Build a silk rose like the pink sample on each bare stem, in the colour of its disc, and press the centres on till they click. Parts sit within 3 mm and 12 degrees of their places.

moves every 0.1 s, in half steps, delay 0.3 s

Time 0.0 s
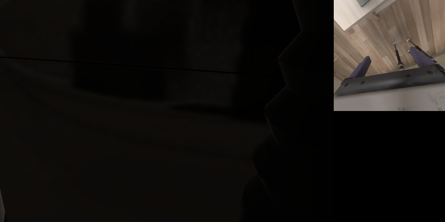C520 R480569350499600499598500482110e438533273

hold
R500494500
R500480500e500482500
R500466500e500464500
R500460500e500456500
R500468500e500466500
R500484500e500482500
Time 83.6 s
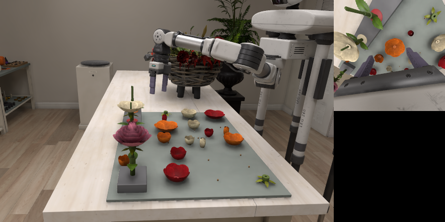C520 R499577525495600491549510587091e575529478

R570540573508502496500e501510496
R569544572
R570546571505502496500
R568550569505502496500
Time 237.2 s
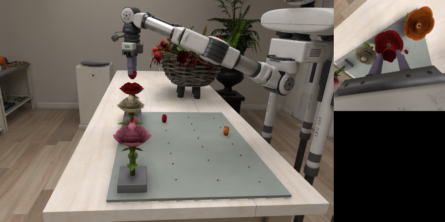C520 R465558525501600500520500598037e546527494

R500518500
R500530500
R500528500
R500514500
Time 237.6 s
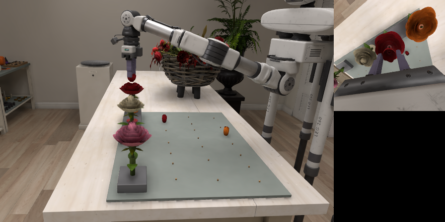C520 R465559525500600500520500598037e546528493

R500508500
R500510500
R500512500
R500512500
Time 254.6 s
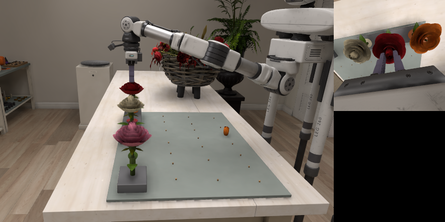C520 R465564525501600500486500599021e546528492

hold
hold
R500502500
hold
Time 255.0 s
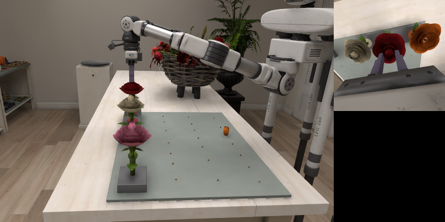C520 R465564525501600500486500599031e546528492

hold
R500484500
R500468500
R502462501
R500468500
R498480499
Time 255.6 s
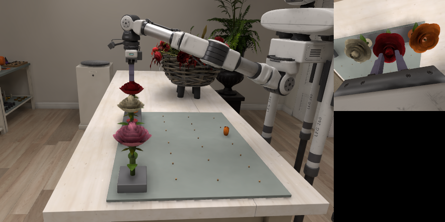C520 R465560525501600500486500599031e546527493

hold
hold
hold
B499498500
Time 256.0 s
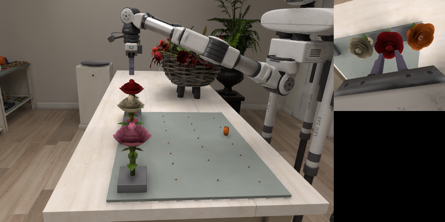C520 R465556525501600500486500599031e546525496

B498493500
B495485500
B493477500
B491471500
B489466500
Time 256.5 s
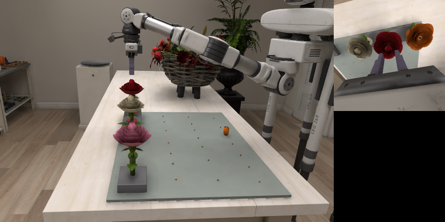C520 R465556527501600500486500599031e546525499

B488462500
B488461501
B488462501
B489464500
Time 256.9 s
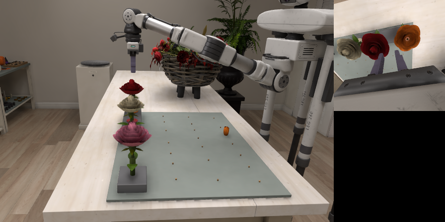C520 R466556545501600500486500599031e546525513

R501500498 B490468500
B492473500
B493479500
B496487500
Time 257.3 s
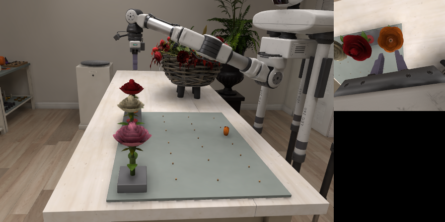C520 R466556561501600500486500599031e546525530

hold
hold
hold
hold
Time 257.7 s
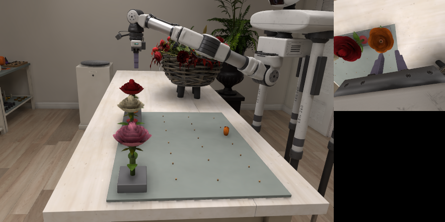C520 R466556566501600500486500599031e546525536

hold
hold
hold
R516506492500500500503
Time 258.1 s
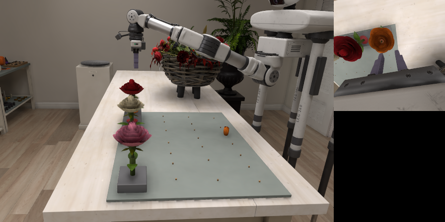C520 R466556565501600500486500599031e546525536

R535512483
R555518468
R573524461
R585528455e563502397
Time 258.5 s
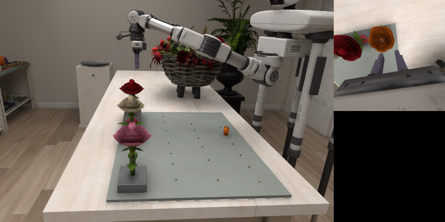C520 R470558563500600500486500599034e549526530

R590530452e571502403
R593532451e573508410
R593534451e576514417
R593534451e577514425
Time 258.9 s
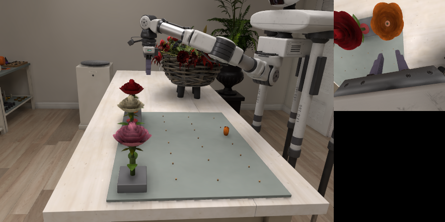C520 R489564553500600499486501599034e561526509

R593534451501500498500e583516430
R593532451e583520437
R593534451e587522442
R591536450e589522449
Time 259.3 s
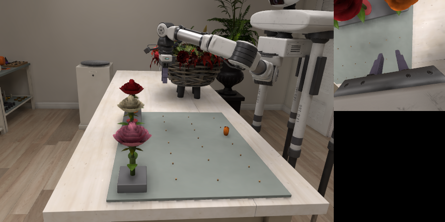C520 R506571544500600500486500599034e578529492

R591536450e593526454
R590536452e595526461
R591538453e602528465
R591538453e604532472
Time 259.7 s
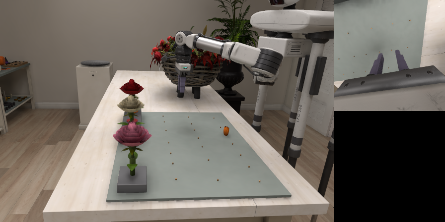C520 R526578533500600500486500599034e598534481

R590538452e607536479
R588540450e608536487
R587542452e614538494
R587544455e615544502
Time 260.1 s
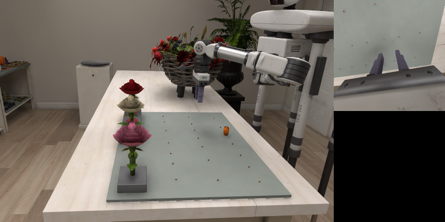C520 R545587523500600500486500599034e621541475

R583546457e611542511
R570548462e594536517
R553546472
R529540484
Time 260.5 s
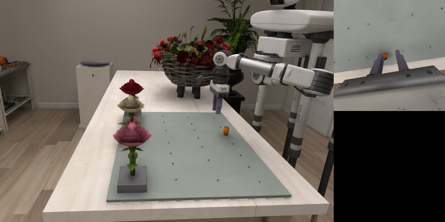C520 R564596513500600500486500599034e645550476

R512532494
R501518498
R500506500
hold
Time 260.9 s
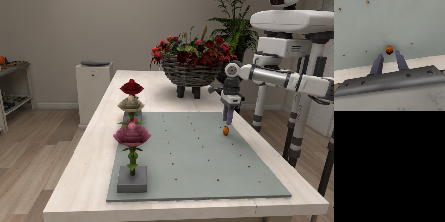C520 R572605509500600500486500599034e656556478

hold
R499508502
R499518502
R499526502
R502526501
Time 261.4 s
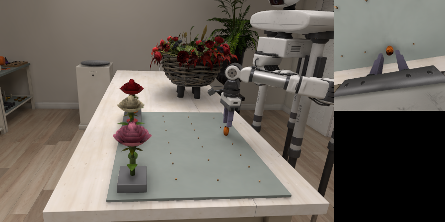C520 R572607510501600500486500599034e656557478

R500520500
R500510500
hold
hold
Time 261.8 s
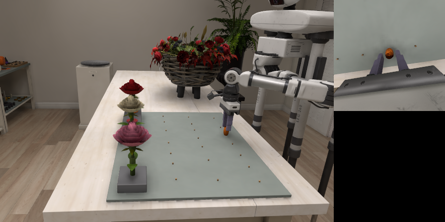C520 R572612510501600500486500599034e656560478

R500500500500502500497
hold
R500500500500500500500
hold
hold
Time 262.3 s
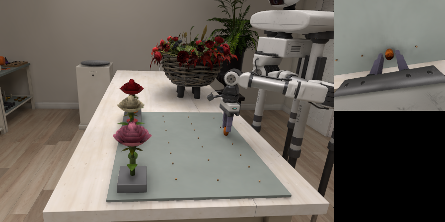C520 R572612510501600500487500599034e656560478

R500500500500500500497
hold
R500500500500500500497
hold
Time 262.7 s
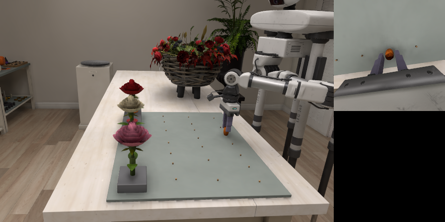C520 R572612510501600500487500599028e656560478

R500500500500500500497
hold
hold
hold
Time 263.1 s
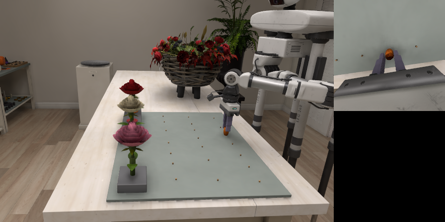C520 R572612510501600500487500599022e656560478

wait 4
R499482502
R492464504
R472452514e462468487
R451448523e434460482
R431448534e408460480
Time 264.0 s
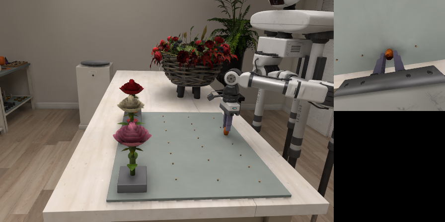C520 R571608510501600500487500599022e655558478

R419448543e393462484
R413448545e387458492
R413450545e390456502
R413452545
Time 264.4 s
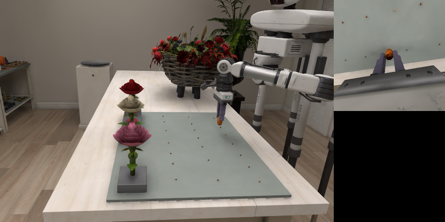C520 R560598516501600500487500599022e636550474

R411454547
R410456546
R410458546
R410458546e409466537
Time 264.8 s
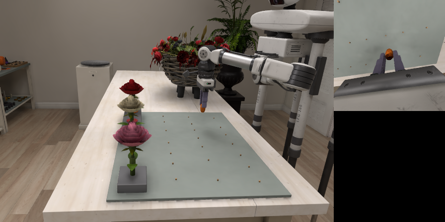C520 R538586527501600500487500599022e611541476

R410460546
R410460546
R409462547
R409462547e419478560
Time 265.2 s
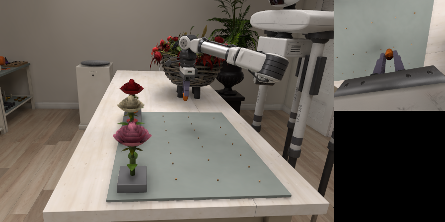C520 R519577536501600500487500599022e590534484

R409464547e422478567
R407464546e425482572
R407466546e425486579
R407468546e429488587
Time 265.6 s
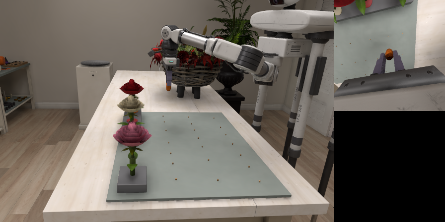C520 R499569547501600500487500599022e572530497

R407470546e432490597
R407474546e435496606
R409482543e439500614
R424494533
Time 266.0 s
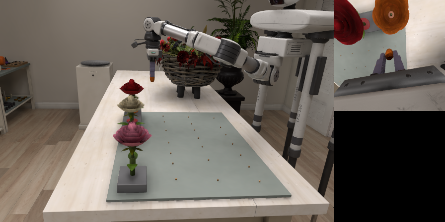C520 R481562555501600500487500599022e555527516

R444504526
R469518512
R489526502
R497520498
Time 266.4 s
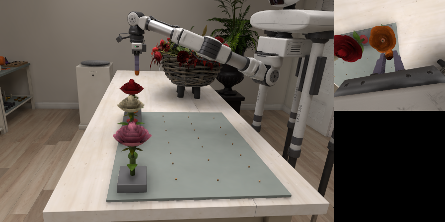C520 R464559564501600501487499599022e544528539

hold
hold
hold
R503498482
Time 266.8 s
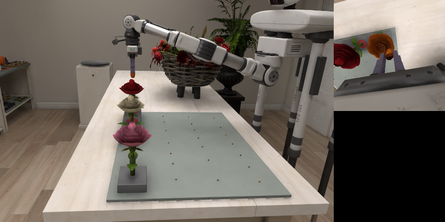C520 R461563565501600501487500599022e544530539

R505496466
R505500459
R504506464
R502516477
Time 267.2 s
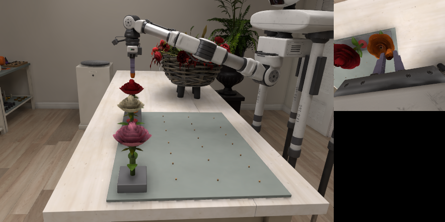C520 R462562562500600500487500599022e544530537

R501522491
R500516500
hold
hold
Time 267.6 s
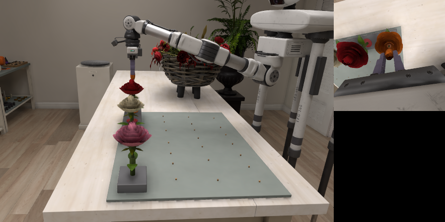C520 R462564557500600500487500599022e546531532

hold
R500518500e506500492
R500534500
R501530498
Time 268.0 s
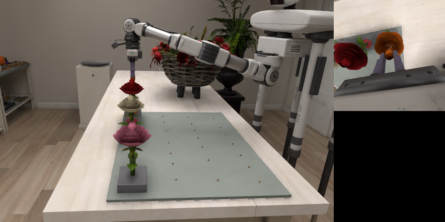C520 R462566557500600500487500599022e545532532

R500518500
R500510500
R500508500
R500510500
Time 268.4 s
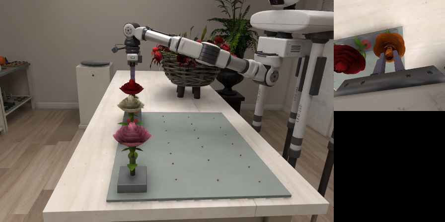C520 R462572557500600500487500599022e546533529

R500510500
R500506500
R500502500
hold
